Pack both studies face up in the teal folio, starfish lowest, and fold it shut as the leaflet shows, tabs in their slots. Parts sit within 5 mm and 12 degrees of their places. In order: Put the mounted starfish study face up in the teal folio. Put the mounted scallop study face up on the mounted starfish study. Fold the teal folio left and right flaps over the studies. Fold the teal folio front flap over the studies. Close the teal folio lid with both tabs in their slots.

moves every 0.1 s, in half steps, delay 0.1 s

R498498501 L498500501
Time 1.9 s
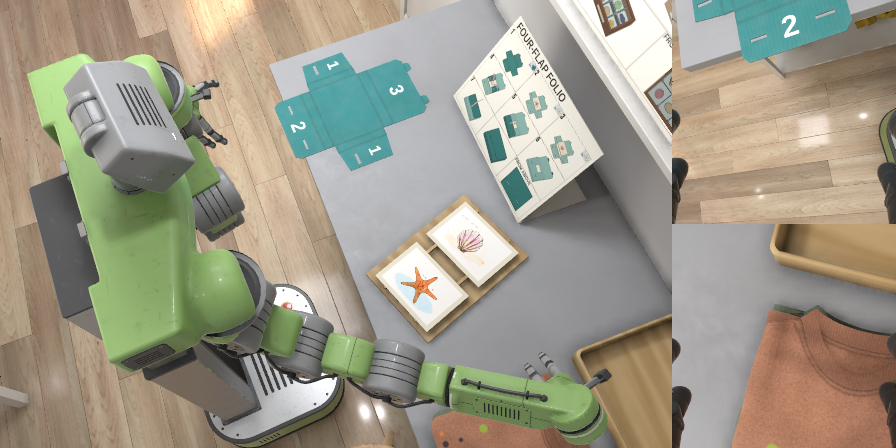C567 R588840299518594528559513420126t518426647i518574647m482574647r482426647e503792303 L401839474540586532512529405126t518574647i518426647m482426647r482574647e412820397

Lt500502499i500498499m500498499r500502499
Lt500510495i500490495m500490495r500510495
L496500501t500519488i500480489m500480489r500520489
Lt500522484i500476485m500476485r500524485
Lt500517486i500482487m500482487r500518487
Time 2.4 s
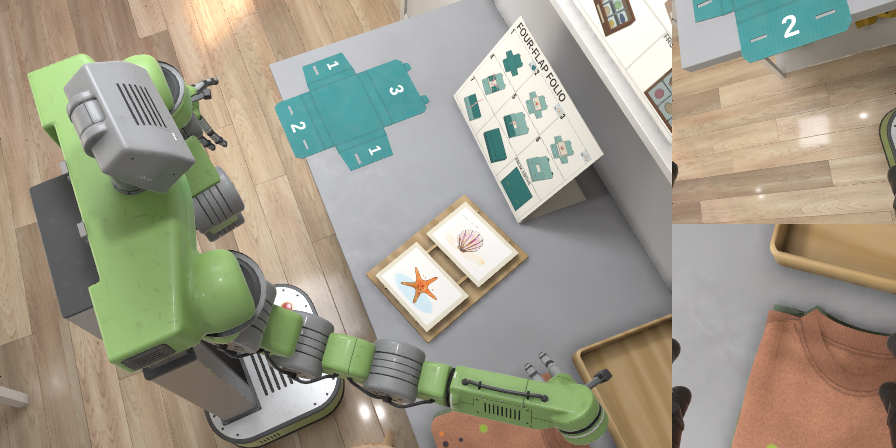C567 R588840299518594528559513420126t518426647i518574647m482574647r482426647e503792303 L401839474540586532512530405126t518585641i518416642m482416642r482584642e412820396

hold
Lt500503497i500496496m500496496r500504496
hold
Lt500499500
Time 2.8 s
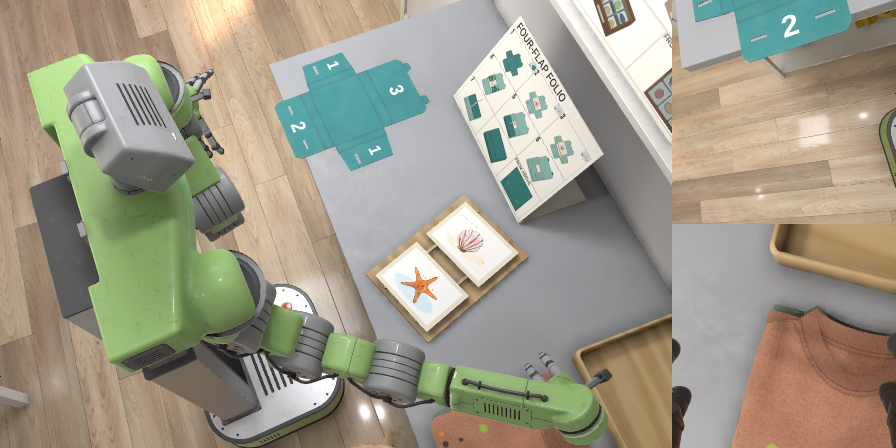C567 R588840299518594528559513420126t518426647i518574647m482574647r482426647e503792303 L401839474540586532512530405126t518601627i518398629m482398629r482602629e412820396

R496496501t500506500i500494500m500494500r500506500 L486514507499504510500t500494505i500507504m500507504r500493504
Rt500512500i500489500m500489500r500511500 L465534516499512527500t500488509i500513508m500513508r500487508
R496496501501500497500t500511500i500489500m500489500r500511500 L450548526499520539500t500488509i500513508m500513508r500487508
Rt500509499i500490499m500490499r500510499 L445548529500522543500t500488509i500512508m500512508r500488508
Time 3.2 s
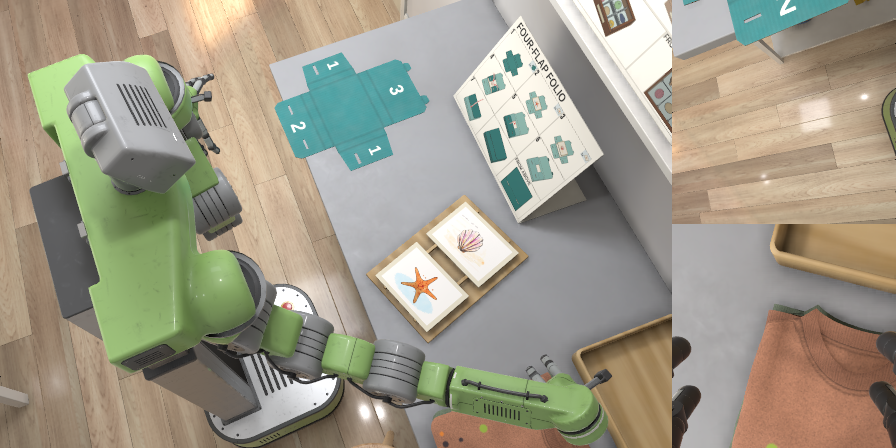C567 R588840298518594528559513420113t518436647i518565647m482565647r482435647e503792303 L397844476531590529503530405126t518592634i518408635m482408635r482592635e411821397

R497498502501500497500t500506500i500489500m500489500r500511500 L447542533501524548500t500498502i500504502m500504502r500496502
R497496502t500505500i500489500m500489500r500511500 L450536536502526549500t500490505i500516507m500516507r500484507
R497498502501502497500t500505500i500488500m500488500r500512500 L451530542504528550500t500498502i500503503m500503503r500497503
Rt500507500i500489500m500489500r500511500 L453524548506528552500t500498502i500500501m500500501r500500501
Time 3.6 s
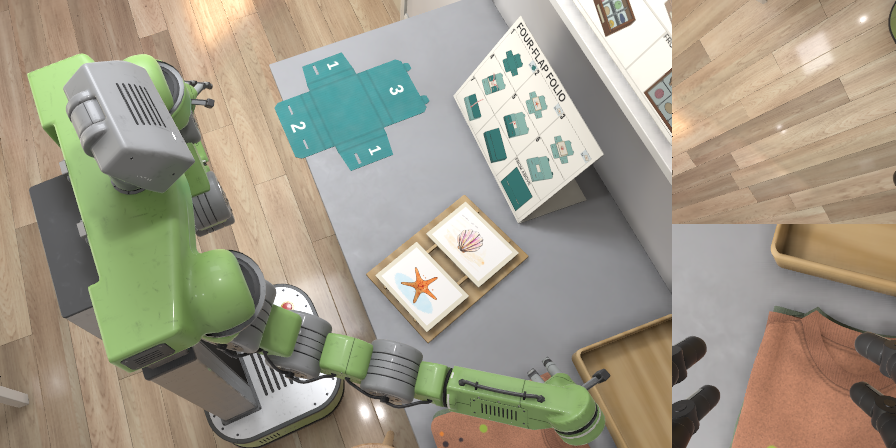C567 R588839299520594529559512420091t518444647i518551647m482551647r482449647e502793303 L386852483505596526477527407126t518582641i518421642m482421642r482579642e407823400

R496498501t500508500i500489500m500489500r500511500 L457514555507530553500t500496502i500505502m500505502r500495502
R496496501501500497500t500508500i500488500m500488500r500512500 L461506560507532553500t500484506i500524507m500524507r500476507
Rt500509500i500488500m500488500r500512500 L469498566508534552500t500501500i500498499m500498499r500502499
Rt500509500i500488500m500488500r500512500 L478490572509536554500
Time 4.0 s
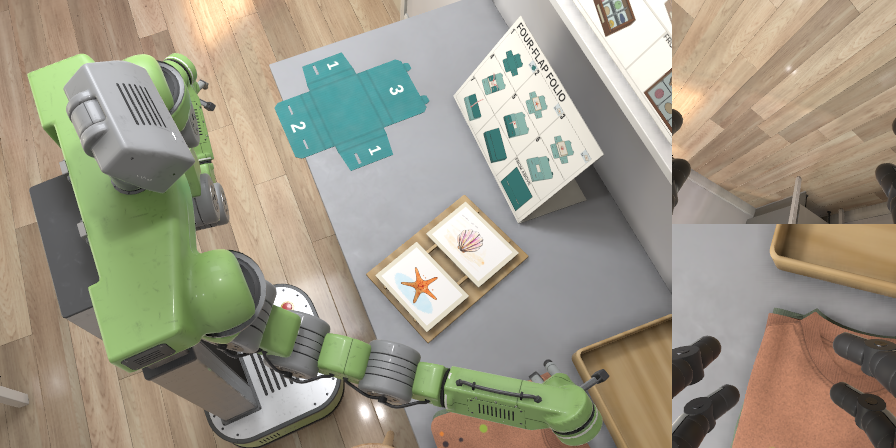C567 R588840299521593529558512420067t518454647i518537647m482537647r482463647e501794303 L377855494477592532449516416124t518573646i518432647m482432647r482568647e404826404

R498496501501500497500t500509500i500488500m500488500r500512500 L491480576512538554500
Rt500511500i500494500m500494500r500506500 L503474580512540554500
R496496501502500496500t500512500i500495500m500495500r500505500 L517468583514542553500
R494496502502500496500t500512500i500497500m500497500r500503500 L530462585516544552500
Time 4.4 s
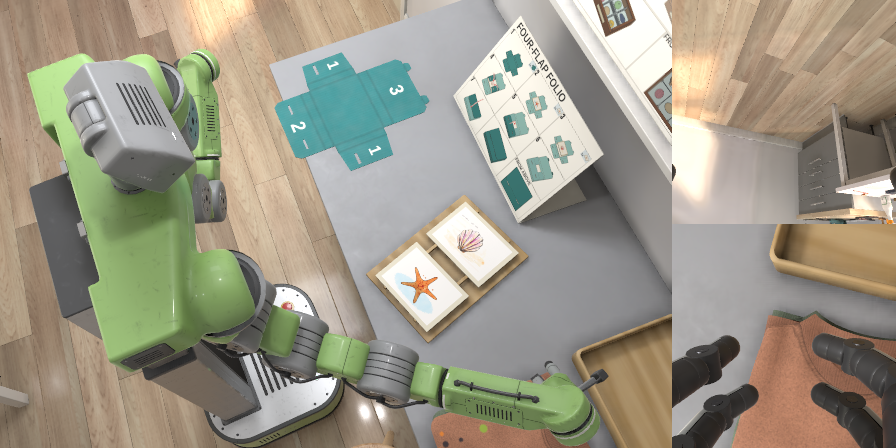C567 R588839299523593529558511420043t518467647i518526647m482526647r482474647e501794303 L376850511456576547425497434126t518582642i518419642m482419642r482581642e402828408

R494496502502500496500t500503499i500491498m500491498r500509498 L548456586517546554500i500499500m500499500r500501500
R496494501503502493500t500510497i500482494m500482494r500518494 L565450587519548554500
R496496501503502493500t500503499i500498499m500498499r500502499 L582448580520550552500
R496496501t500508499i500495499m500495499r500505499 L595448574519550550500
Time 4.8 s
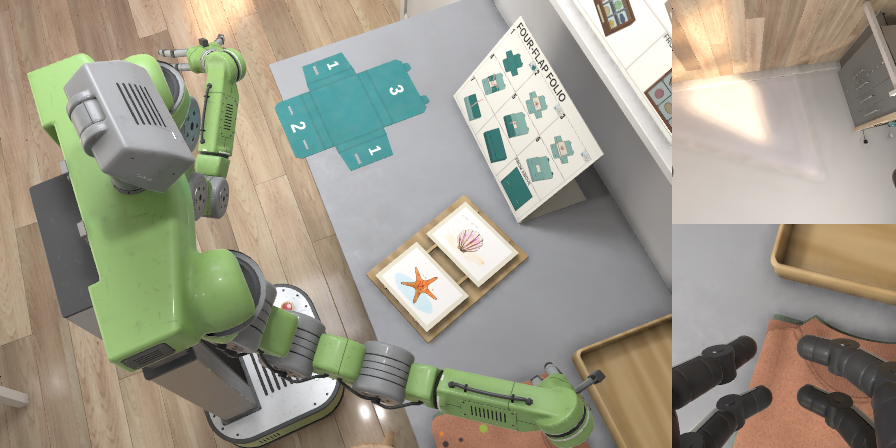C567 R587839299527591531558510419019t518478645i518513644m482513644r482487644e499796303 L386840529450551570413472458126t518582642i518418642m482418642r482582642e402830412

R496496501502500496500t500498502i500510503m500510503r500490503 L607448563521550549500
R496496501503500493500 L619452553521548546500
R496496501503502493500 L626454541522548540500
R496496501501502494500 L631458531521548539500
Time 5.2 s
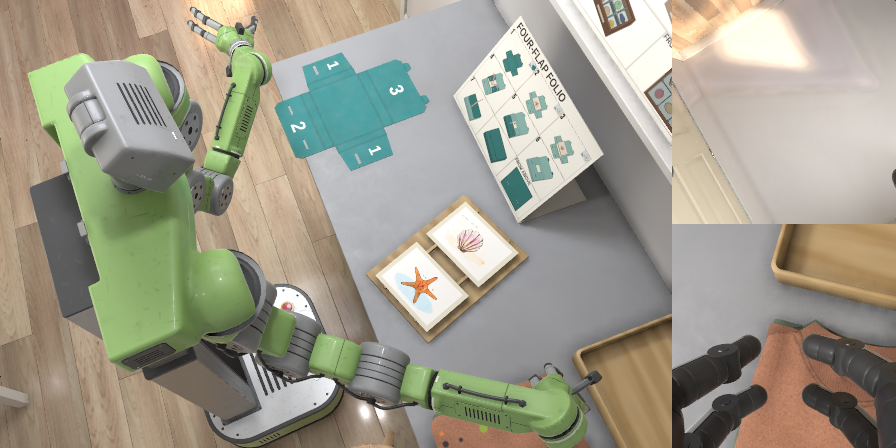C567 R587838299530590532558509419027t518478647i518521646m482521646r482479646e497798303 L410830542464526589417447482126t518582642i518418642m482418642r482582642e403831416

R496496501501500494500 L635462518521548539500
R496496501503500493500 L640468508520546537500
R496496501 L643472498521546534500
R496496501502502496500 L642476489522546533500
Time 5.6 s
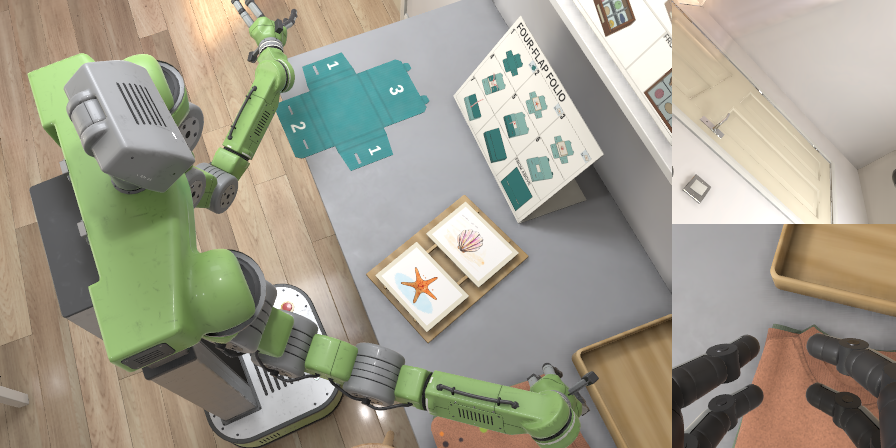C567 R587838299534588533558508419029t518477647i518522646m482522646r482478646e495800303 L438822546489506599431427497126t518582642i518418642m482418642r482582642e405832418

R496496501503502493500 L641480478521546532500
R494496502503502493500 L641486466521546532500
R494494502503500493500 L641488456520546530500
R496496501503500493500 L639490448521546527500
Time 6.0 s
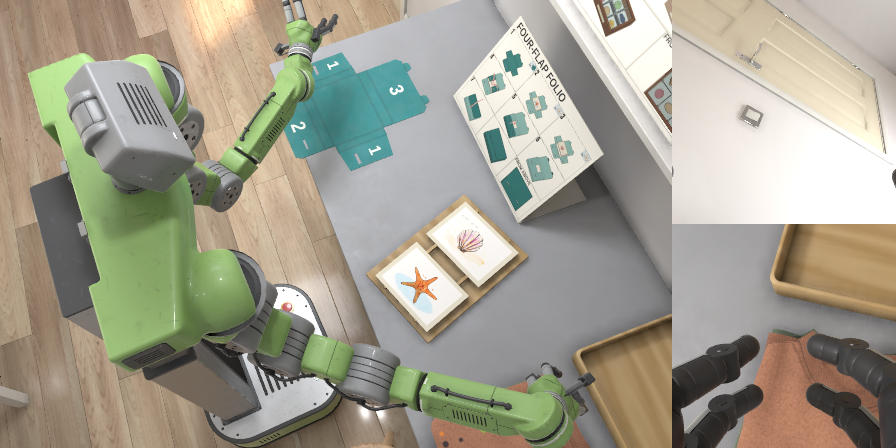C567 R586837299537586534557507418029t518477647i518523646m482523646r482477646e492802303 L469818540520493598450413504126t518582642i518418642m482418642r482582642e407832420

R496496501503500493500 L635498439519544526500
R496496501503502493500 L631504430521544527500
R496496501503502493500 L625516421518546527500
R496496501503502493500 L617524412518546527500
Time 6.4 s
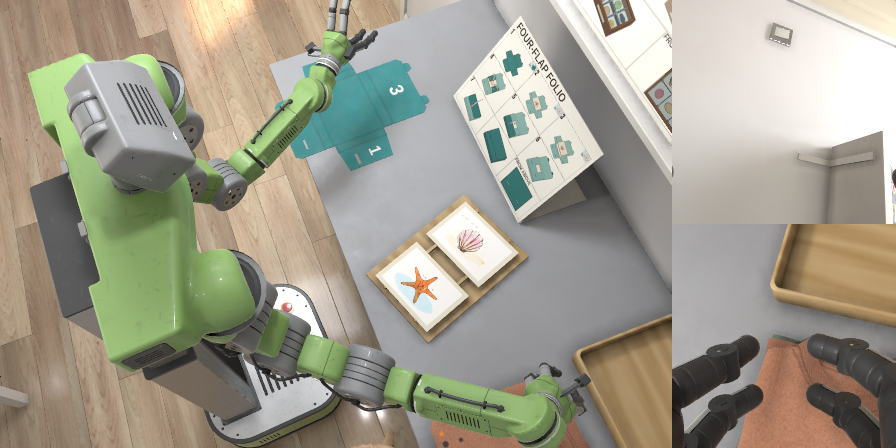C567 R586837300542584535557506418029t518477647i518523646m482523646r482477646e490804303 L498817527549487586469405504126t518582642i518418642m482418642r482582642e410832421

R493494500501500494500 L610528405517546525500
R494494502501500494500 L605526399517546525500
R494496502503500493500 L601514392519546521500
R496498501503502493500 L596502388524542518500
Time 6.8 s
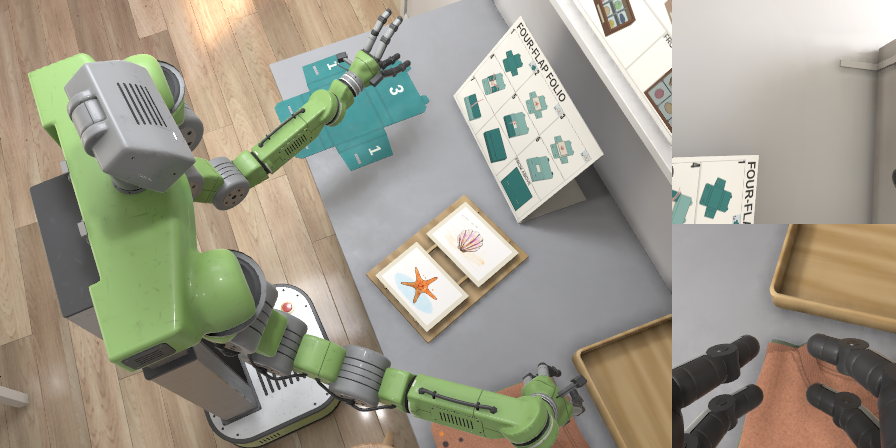C567 R585836300545582536557505418029t518477647i518523646m482523646r482477646e488805303 L521822507575489565487401499126t518582642i518418642m482418642r482582642e412830421

R496496501503502493500 L592492386529540514500
R497496502503502493500 L588482384529538512500
R495496503 L582480381531538511500
R494496502501500494500 L574480376533538509500
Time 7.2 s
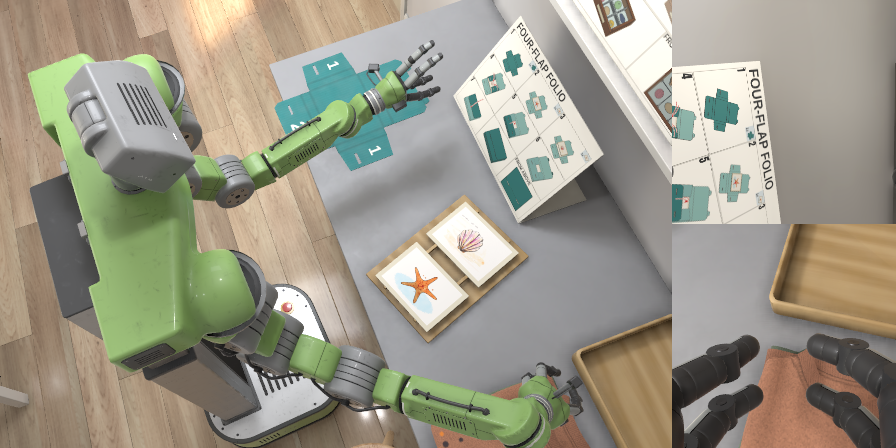C567 R585835300549579537556504417029t518477647i518523646m482523646r482477646e485808304 L541820483590487541494402482126t518582642i518418642m482418642r482582642e415829421

R496496501503500493500 L567484374533538509500
R496496501503500493500 L561488368530538509500
R496494501501502494500 L553490366530536509500
R494496502501502494500 L546494366530536509500
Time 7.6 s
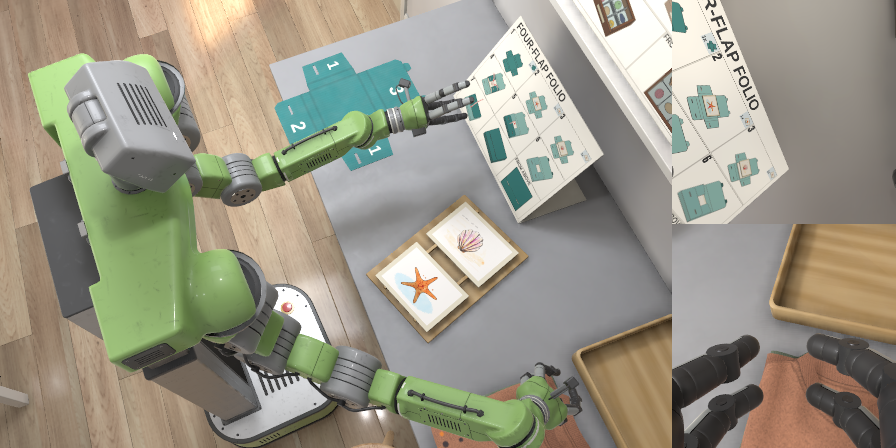C567 R585835300552576538556503417029t518477647i518523646m482523646r482477646e484809304 L555818456598487514494408462126t518582642i518418642m482418642r482582642e421827420

R494496502503500493500 L538498366532536508500
R496494501504500495500 L531504366532536508500
R496494501502502496500 L524508366532536508500
R495496503501502494500 L518508368532534508500
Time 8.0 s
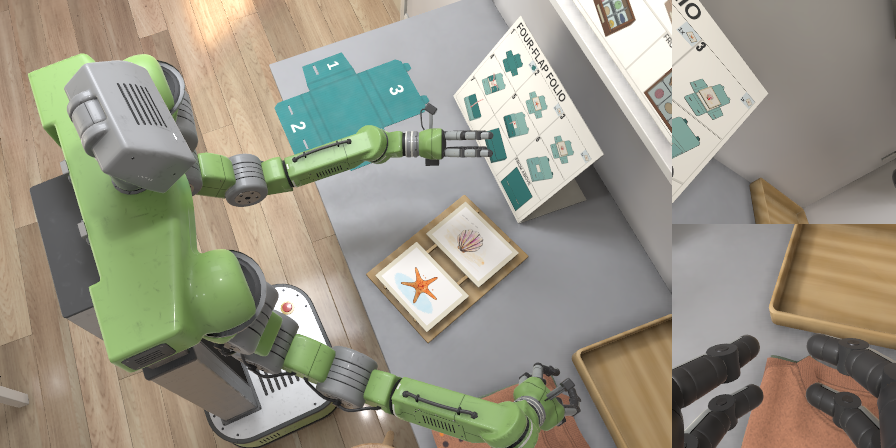C567 R584834300555574539555502417029t518477647i518523646m482523646r482477646e482810304 L563818428599493488488418445126t518582642i518418642m482418642r482582642e425824419

R495496503501500494500 L511510368532534508500
R495496503503500493500 L504516370530534509500
R496496501 L499518373530534509500
R496498501502500496500 L493520375532534508500
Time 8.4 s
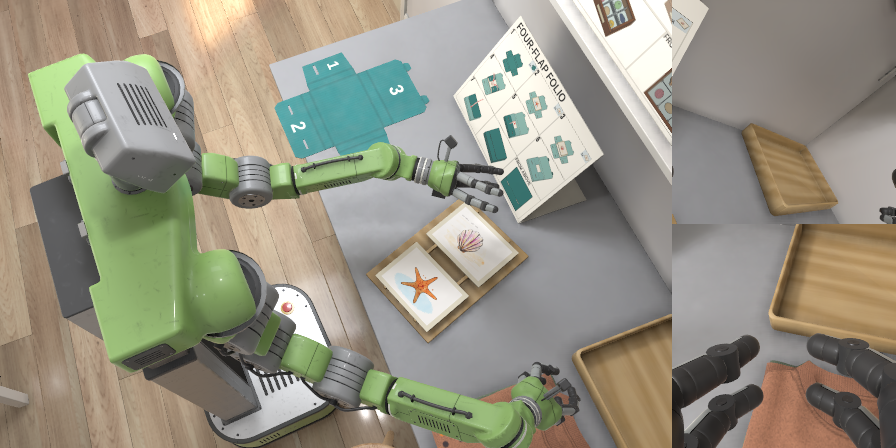C567 R584834300558571539555501416029t518477647i518523646m482523646r482477646e480812304 L566822400594504465477430432126t518582642i518418642m482418642r482582642e429822416

L488522378532532505500
R497496502501502497500 L483526381533532507500
R497496502 L478526387533532507500
R496496501501500497500 L472528393533530507500
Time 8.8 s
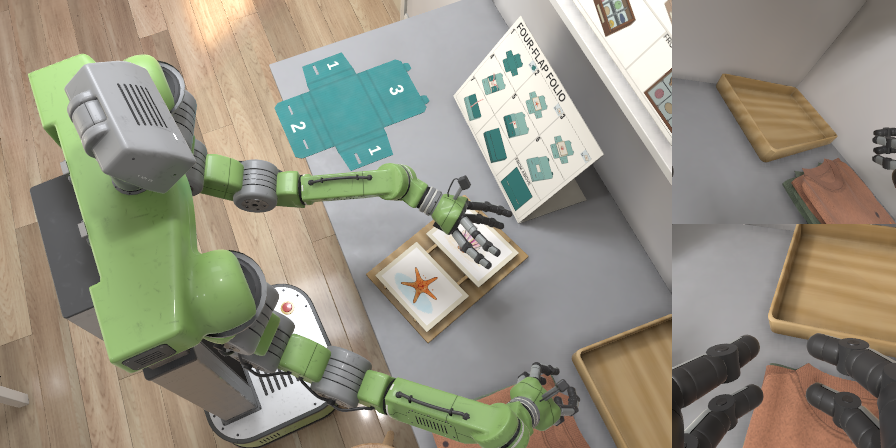C567 R584834300560570539554501416029t518477647i518523646m482523646r482477646e479813305 L564827375584518448464446424126t518582642i518418642m482418642r482582642e434819412

R496496501 L470532397533528507500
R496498501501500497500 L468530401536528507500
R497498502 L465530411538526506500
L461532420541522504500
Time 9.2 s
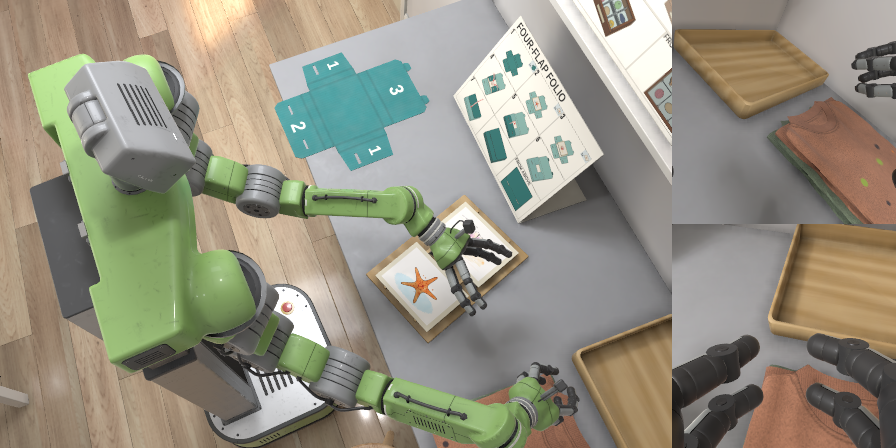C567 R584834300561569540554500416029t518477647i518523646m482523646r482477646e478813305 L558835353571536439451464421126t518582642i518418642m482418642r482582642e437816407

R497496502501500497500 L463528426543520503500
L462528429543520503500
R496496501 L462526429543520503500
R496496501502500499500 L461530427544518504500
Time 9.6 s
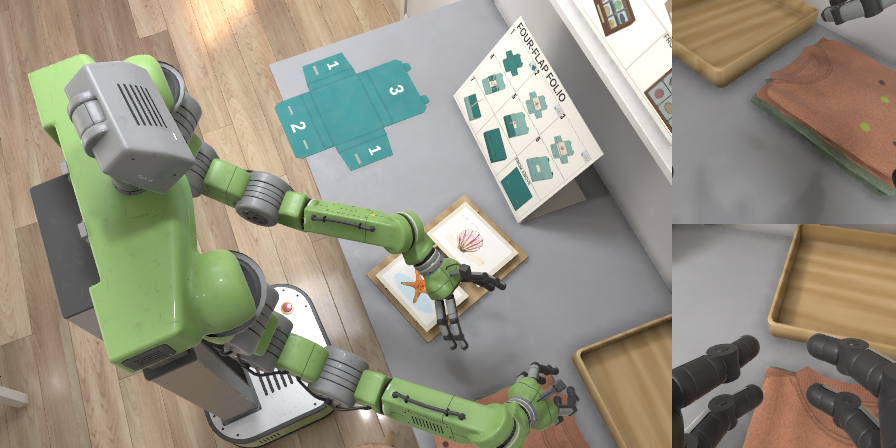C567 R584833300562568540554500416029t518477647i518523646m482523646r482477646e477814305 L550842338562555443440487421126t518582642i518418642m482418642r482582642e439812400

L472520447533514502500
L483508475516506502500
L493502497
R498498504499500498500
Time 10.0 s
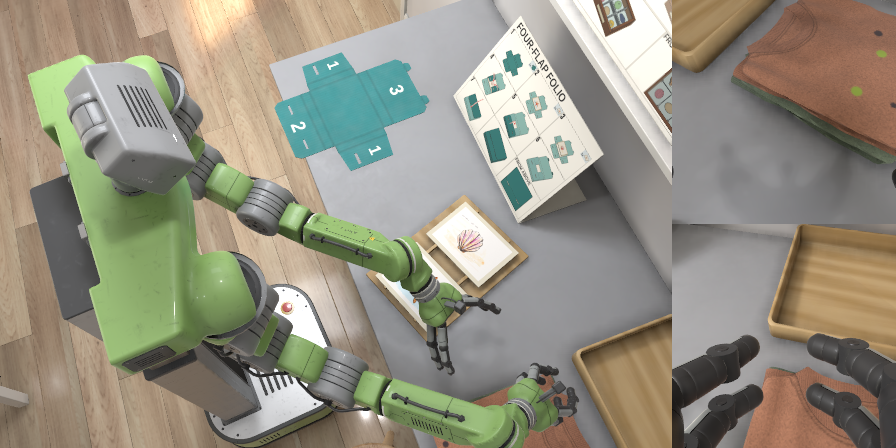C567 R584833300562567540554500416029t518477647i518523646m482523646r482477646e477814305 L546846329557566450434501425126t518582642i518418642m482418642r482582642e440809394

hold
R497498502
hold
hold
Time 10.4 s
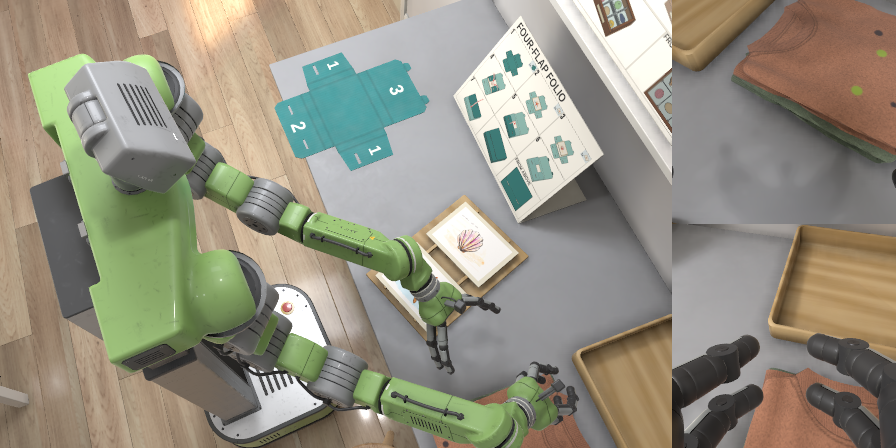C567 R584833300562567540554500416029t518477647i518523646m482523646r482477646e477814305 L546846329557566450434500425126t518582642i518418642m482418642r482582642e441809394

hold
R496494501 L496496501
R494494502 L494496502
hold
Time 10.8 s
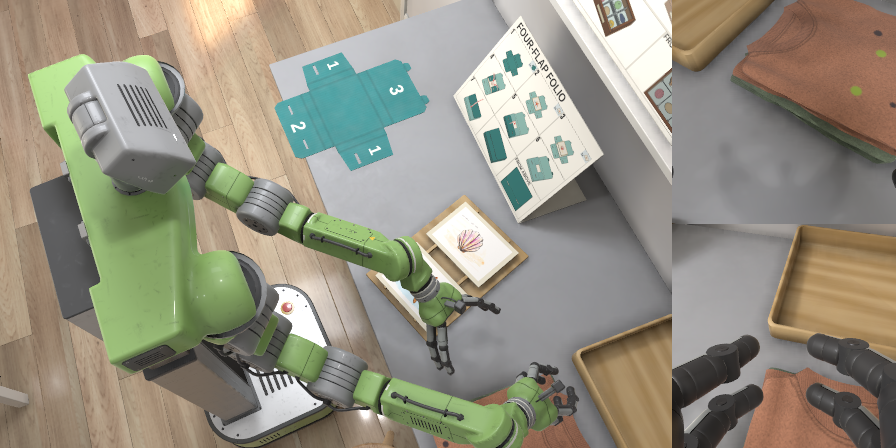C567 R583833300562567540554500416029t518477647i518523646m482523646r482477646e477814305 L546846329557566450434500425126t518582642i518418642m482418642r482582642e440809394

hold
hold
B500501500
B501507497
B503519493
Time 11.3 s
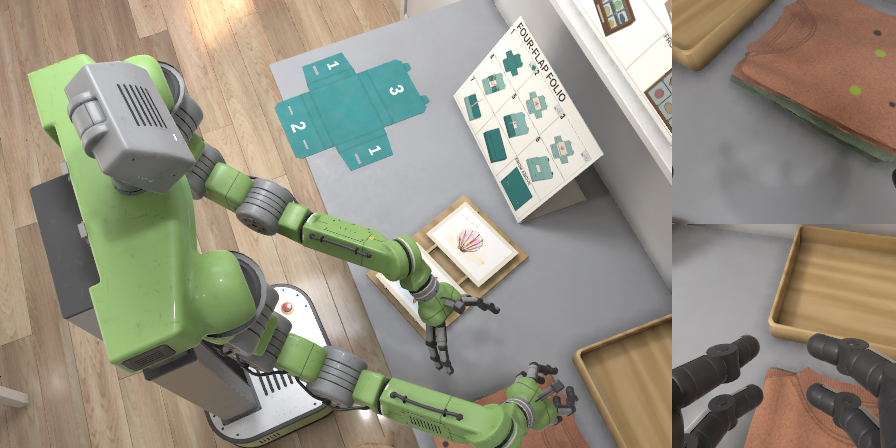C567 R583833300562567540554500416029t518477647i518523646m482523646r482477646e477814305 L545846329557566450434500425126t518582642i518418642m482418642r482582642e440809394

B505532487
L495496511 B507544483
B509553480
B511561477
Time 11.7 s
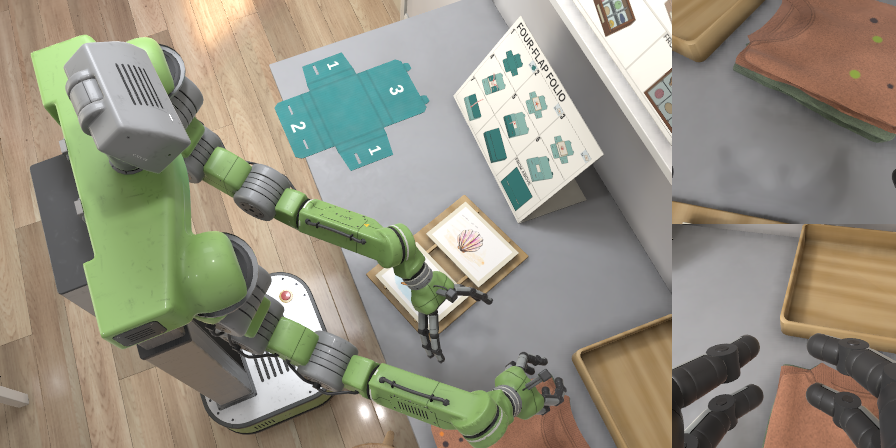C567 R578833307564567538551500414029t518477647i518523646m482523646r482477646e472814314 L541846337555566448431500427126t518582642i518418642m482418642r482582642e438809405

B512565475
B512567474
B511565475
B510561476
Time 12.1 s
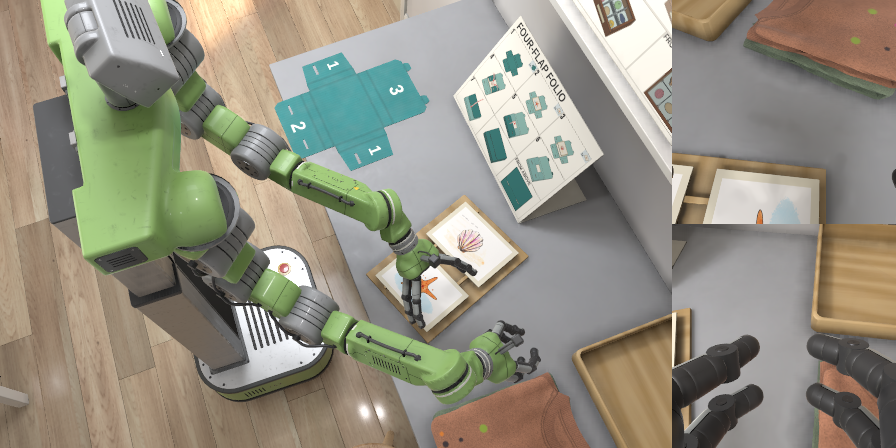C567 R568833322566567533545500411029t518477647i518523646m482523646r482477646e464814335 L534846355551566444426500433126t518582642i518418642m482418642r482582642e436809428

B509554479
B508545482
B506534487
B503521492
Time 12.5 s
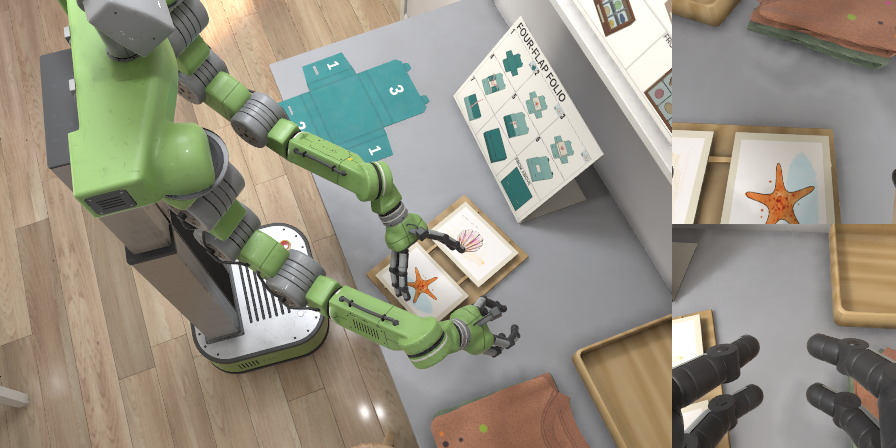C567 R561832334568567529539499408029t518477647i518523646m482523646r482477646e457814354 L528845368548565441422500437126t518582642i518418642m482418642r482582642e436809448

hold
hold
hold
hold
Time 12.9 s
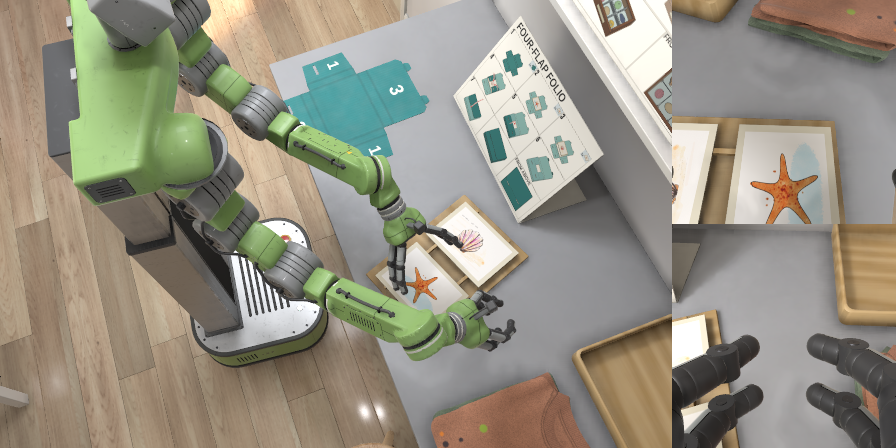C567 R560833335569567528539500408029t518477647i518523646m482523646r482477646e456814359 L528846370547566441422500438126t518582642i518418642m482418642r482582642e436809453

hold
hold
hold
hold
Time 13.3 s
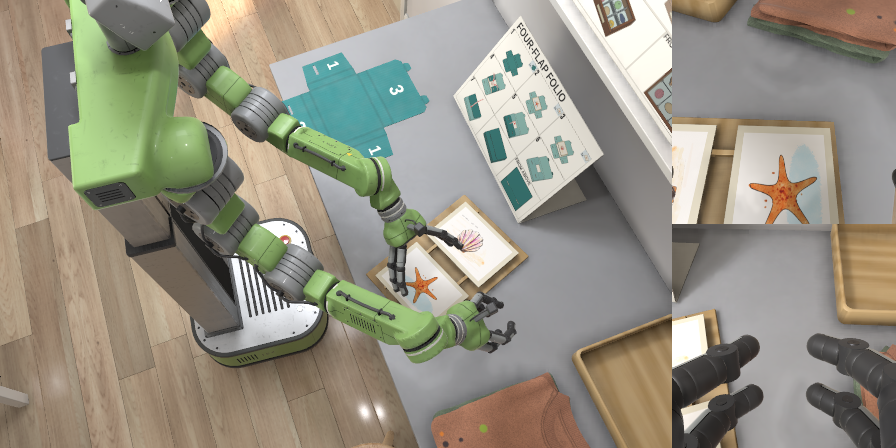C567 R560833335568567528539500408029t518477647i518523646m482523646r482477646e456814359 L528846370547566441422500438126t518582642i518418642m482418642r482582642e435809453

hold
hold
hold
R498502504 L498504504
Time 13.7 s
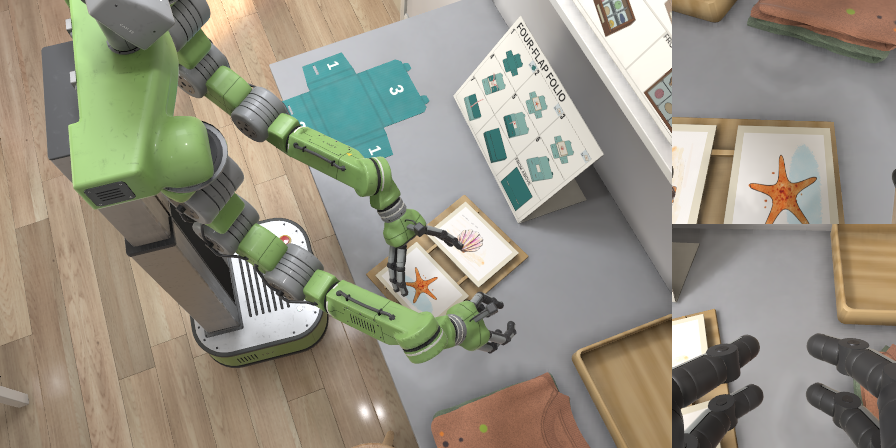C567 R560833335568567529539500408029t518477647i518523646m482523646r482477646e456814359 L528846370547566441422500438126t518582642i518418642m482418642r482582642e436809452

R498516504e502518499 L498516504e502518499
R497534502e502536499 L498534504e502536499
R497544502e502546499 L498546501e502546499
R498542501e502544499 L497544499e502544499
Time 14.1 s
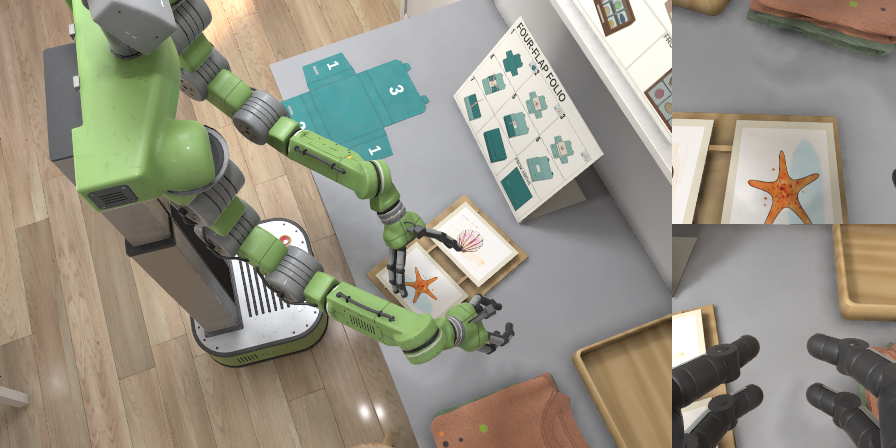C567 R560838335568567529539500408029t518477647i518523646m482523646r482477646e456818359 L528851370547566441422500438126t518582642i518418642m482418642r482582642e436813453

R498534501e503540498 L497534499e502538499
R498518501 L497516502e502524499
R497502502
hold
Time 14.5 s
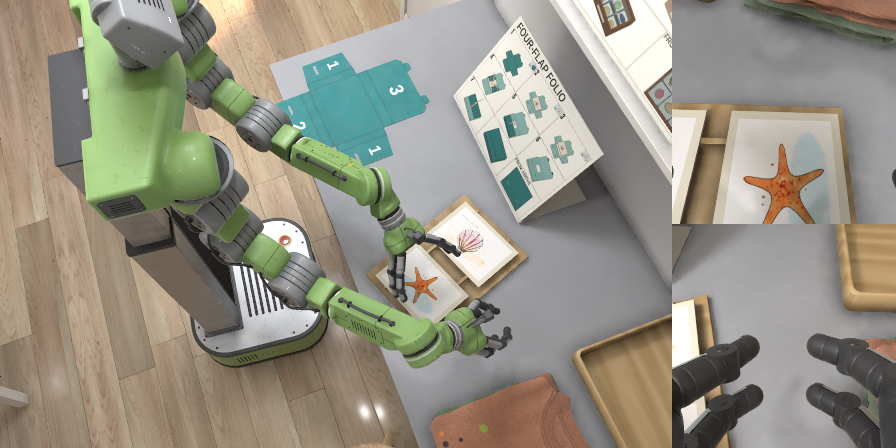C567 R560844335568567529539500408029t518477647i518523646m482523646r482477646e456826359 L528857370547566441422500438126t518582642i518418642m482418642r482582642e436820453

hold
hold
L498508501
L498516501
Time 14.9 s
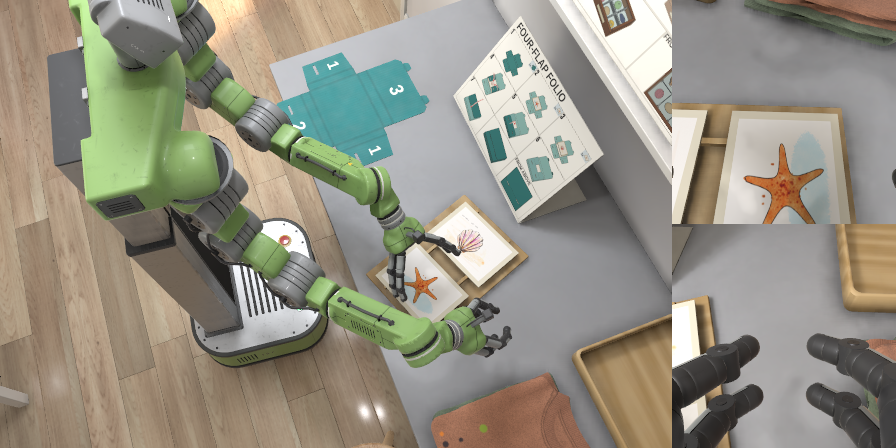C567 R560844335569567529539500408029t518477647i518523646m482523646r482477646e456825359 L528857370547566441422500438126t518582642i518418642m482418642r482582642e436820453

L498532501
L497544499
L497554499
L497556499
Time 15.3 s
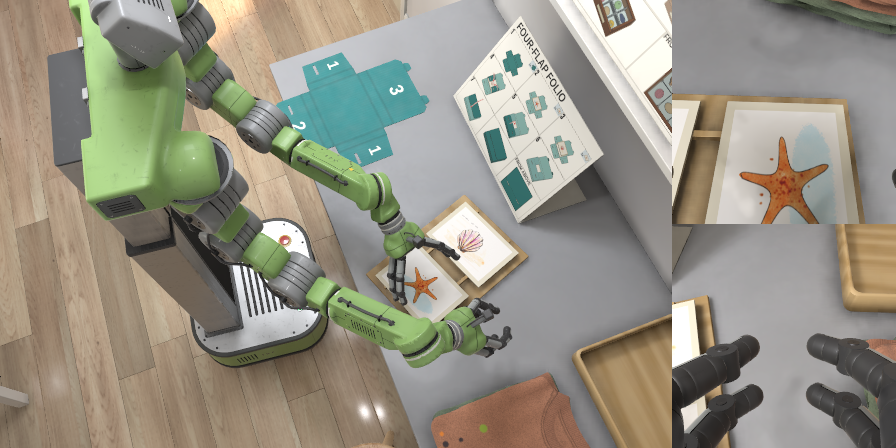C567 R560844335568567529539500408029t518477647i518523646m482523646r482477646e456825359 L528865370547566441422500438126t518582642i518418642m482418642r482582642e436822452

L498554501500502500500
L498548501
L498538501
L497532502
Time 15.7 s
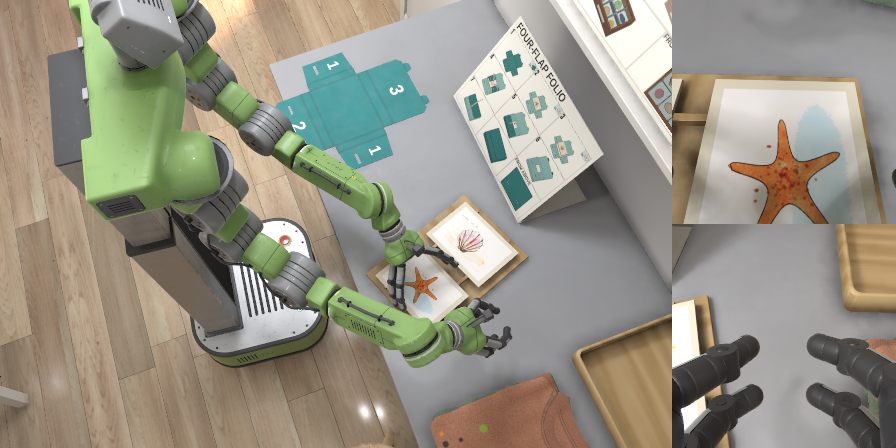C567 R560844335568567529539500408029t518477647i518523646m482523646r482477646e456825359 L528876369546566441421500438126t518582642i518418642m482418642r482582642e437824452

L497520502
L497514502
hold
hold
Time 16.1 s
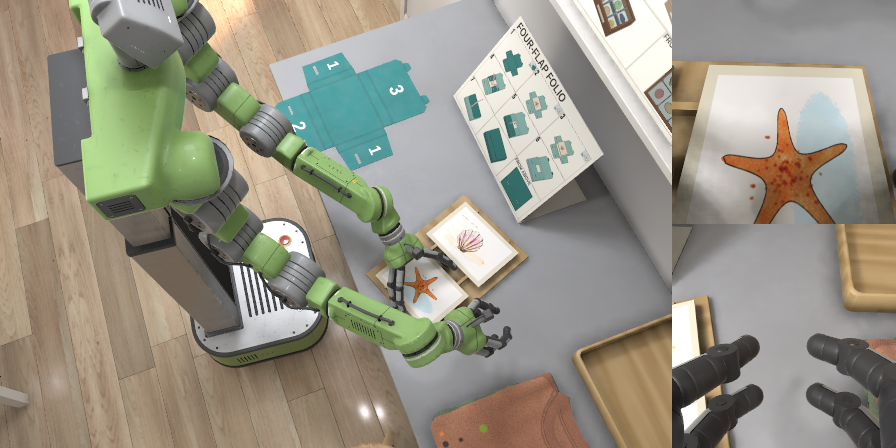C567 R560844335568567529539500408029t518477647i518523646m482523646r482477646e456825359 L528880369546566441421500438126t518582642i518418642m482418642r482582642e437825452

hold
hold
hold
L498498504
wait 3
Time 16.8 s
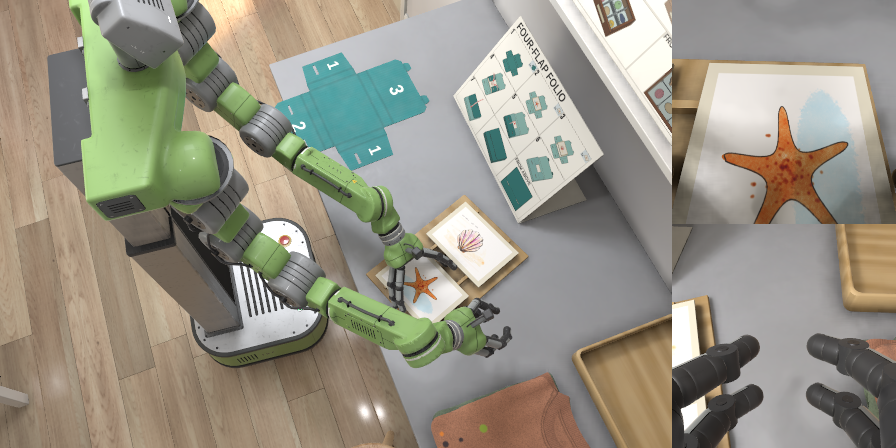C567 R560844335568567529539500408029t518477647i518523646m482523646r482477646e456825359 L528880370546566441421500438126t518582642i518418642m482418642r482582642e437825452

Lt500494503i500506503m500506503r500494503
hold
Li500505503m500505503r500495503
Lt500498501i500504502m500504502r500496502
Lt500498501i500504502m500504502r500501500
L498498501t500498501m500499500
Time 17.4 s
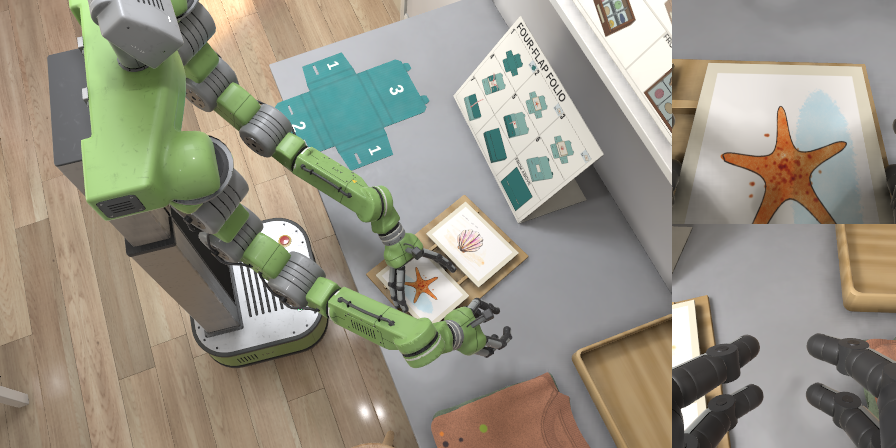C567 R560844335568567529539500408029t518477647i518523646m482523646r482477646e456825359 L528880370546566441421500438126t518576645i518424645m482423645r482577645e437825452

Lt500501499i500501500m500502501r500497501
Lt500497501i500506502m500508503r500490504
Lt500493502i500513504m500516505r500483505
Lt500489503i500517504m500520505r500480506
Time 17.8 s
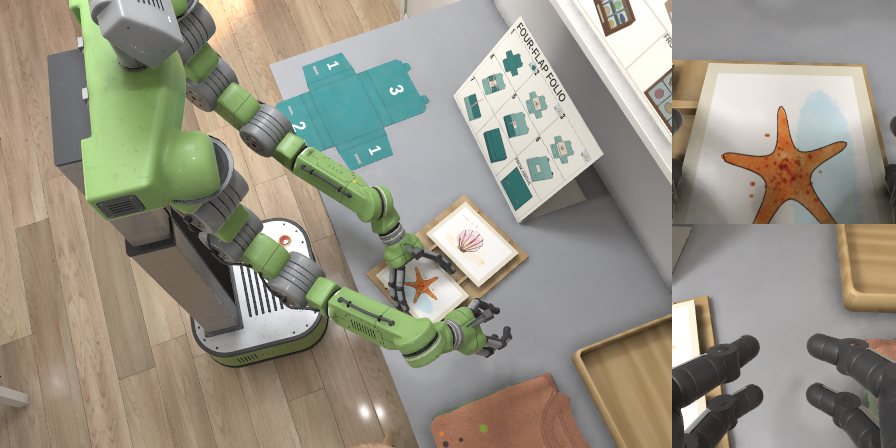C567 R560844335568567529539500408029t518477647i518523646m482523646r482477646e456825359 L528880370546566441421500438126t518573646i518429647m482424646r482577645e437825452

Lt500494502i500510503m500516505r500483505
Lt500505499i500489497m500502501r500497502
Lm500502501
Lr500495502
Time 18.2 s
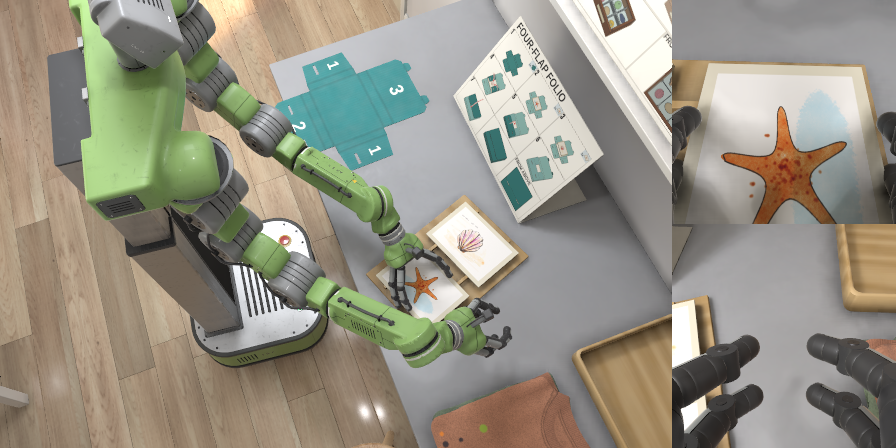C567 R560844335568567529539500408029t518477647i518523646m482523646r482477646e456825359 L528880370546566441421500438119t518570648i518434649m482424645r482577645e437825452

Lm500504502
Lm500505502r500493502
L498494501m500506503r500493503
L498488501m500507503r500492503
L498474501
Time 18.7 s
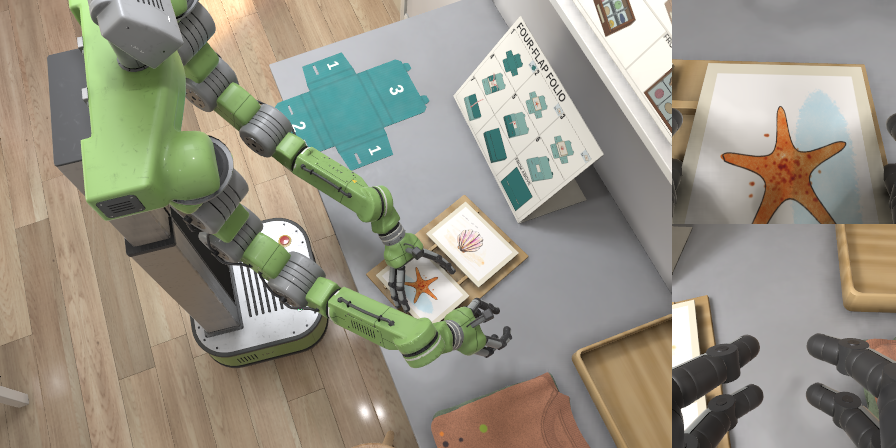C567 R560844335568567529539500408029t518477647i518523646m482523646r482477646e456825359 L528880370546566441421500438126t518573647i518427647m482424645r482576645e437825452

L497460502m500508503r500492503
L496454512m500509503r500491503
L494456528m500507502r500493503
L494468552500504500500m500499499r500502499
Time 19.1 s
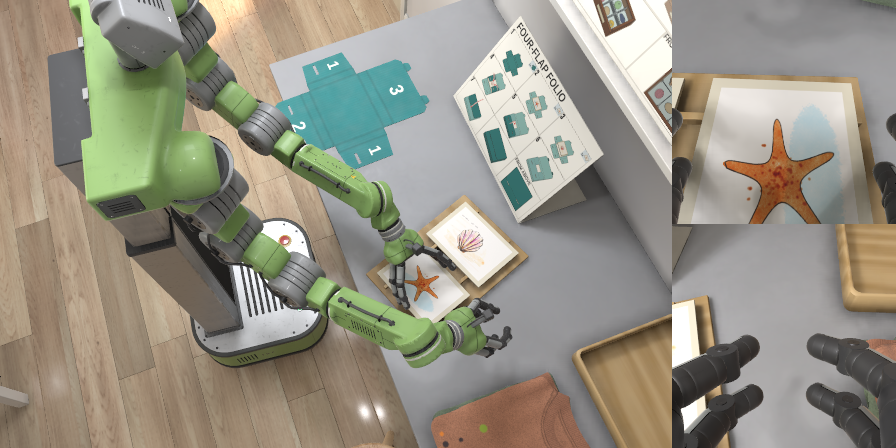C567 R560844335568567529539500408029t518477647i518523646m482523646r482477646e456825359 L528873370546566441421500438126t518573647i518427647m482430648r482569648e436824453

L494480578m500496499r500505499
L493492598500506500500m500496499r500505499
L492498607500506500500m500497499r500503499
L491500612500508500500
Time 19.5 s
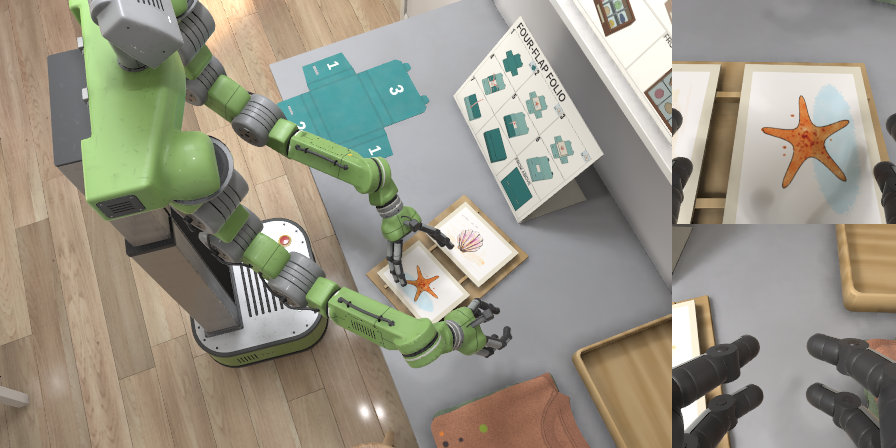C567 R560844335568567529539500408029t518477647i518523646m482523646r482477646e456825359 L527868384545566440420500440126t518573647i518427647m482428647r482573647e431826461

L490500615500508500500
L492500614500508500500
L492502614500506500500
L492500614500506500500
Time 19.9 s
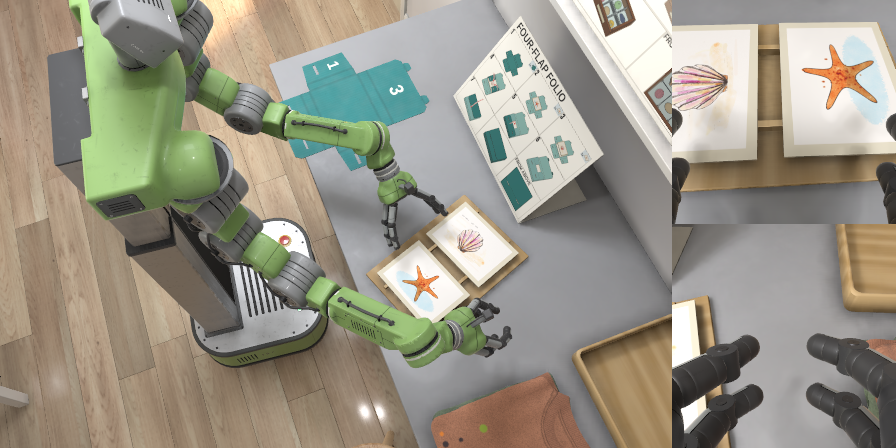C567 R560844335568567529539500408029t518477647i518523646m482523646r482477646e456825358 L525868407542566437417500445126t518573647i518427647m482427647r482573647e425828470

L490502615500506500500
L489500613500508500500
L484502614500508500500
L477500609500506500500
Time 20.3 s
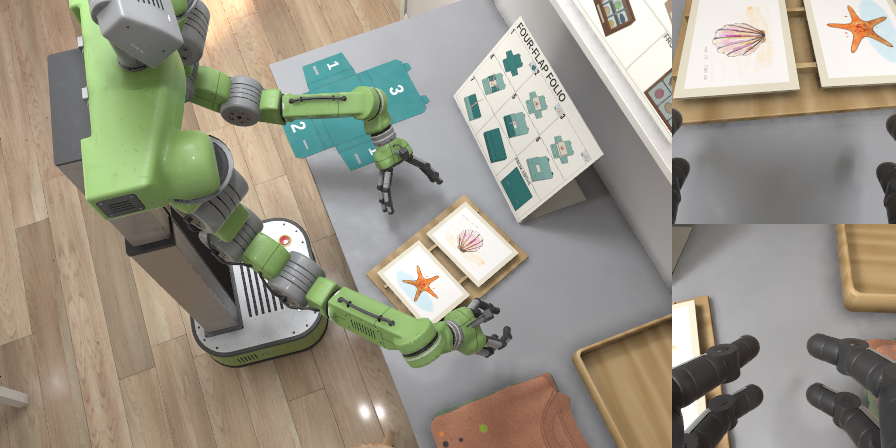C567 R560844335568567529539500408029t518477647i518523646m482523646r482477646e456825358 L523869430539565435414500449126t518573647i518427647m482427647r482573647e421829476

L466500607501506502500
L455500605501508502500
L447502600500508500500
L442502597500508500500
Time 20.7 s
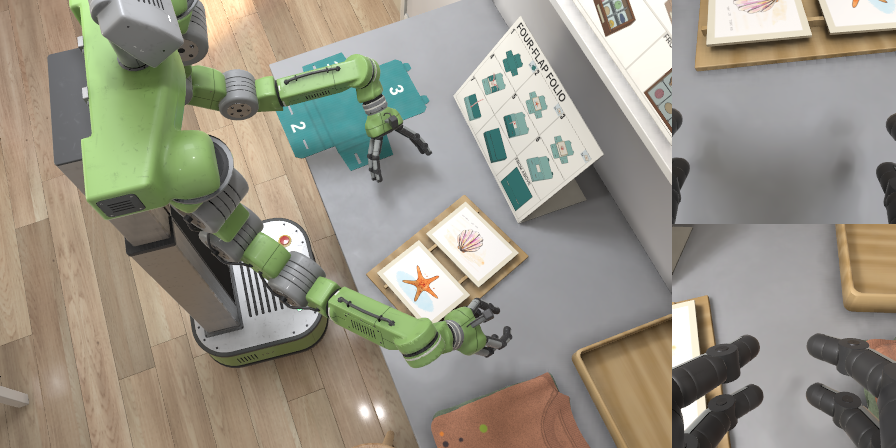C567 R560844335568567529539500408029t518477647i518523646m482523646r482477646e456825358 L516869452536565433412500453126t518573647i518427647m482427647r482573647e418828481

L439502596501508502500
L440500598501508502500
L438502599501506502500
L438502599500506500500
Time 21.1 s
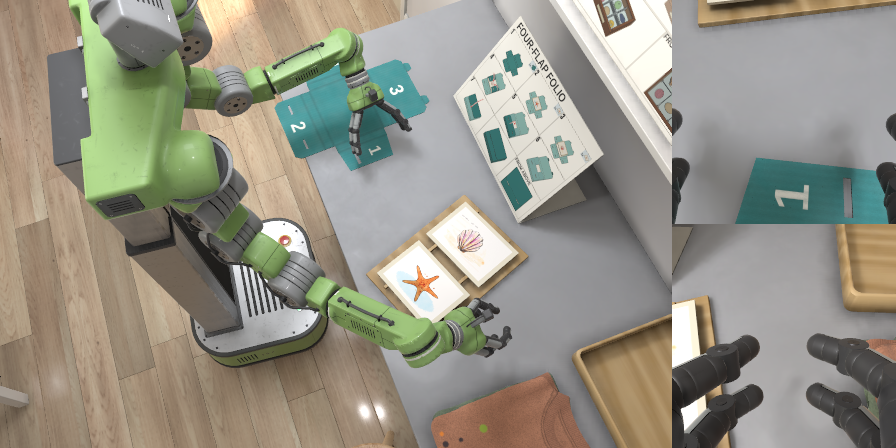C567 R560844335569567529539500408029t518477647i518523646m482523646r482477646e456825358 L504869471533565432410500457126t518573647i518427647m482427647r482573647e413827483

L439502596500508500500
L439502596501508502500
L441504595501508502500
L449512582499508503500e512494533
